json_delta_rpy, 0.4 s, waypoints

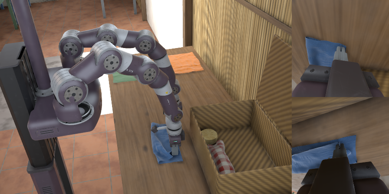R 443 -72 19, 0 0 -100, -14 -99 0, 2. L 482 139 20, -6 1 -100, 98 -18 -6, 2. Base. Camera 204 -1091 1011, 10 83 -54, 98 -17 -8

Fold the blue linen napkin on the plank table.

{"right": {"position": {"x": 1.0, "y": 0.4, "z": -4.5}, "grip": 0.08}, "left": {"position": {"x": 0.3, "y": 0.6, "z": -2.3}, "rotation": {"roll": -0.2, "pitch": -2.9, "yaw": -0.4}, "grip": 0.18}, "base": {"forward": 0.5, "left": -0.1, "turn_left": 0.0}}
